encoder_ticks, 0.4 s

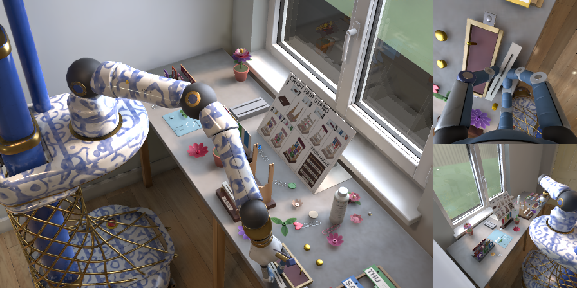R joints 46 83 -44 63 74 47 87, 338 -577 27, 21 -16 -96, -95 20 -24, 9, tips 0 -19 147, 9 7 143, -2 7 144. Torso joints 502. Base. Camera -213 -1244 1320, 35 64 -69, 88 -48 0
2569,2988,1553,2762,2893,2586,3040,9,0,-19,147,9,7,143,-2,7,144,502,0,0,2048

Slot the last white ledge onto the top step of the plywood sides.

2496,2864,1531,2949,2929,2556,2948,0,0,-4,140,1,0,138,6,-7,136,502,0,0,2048
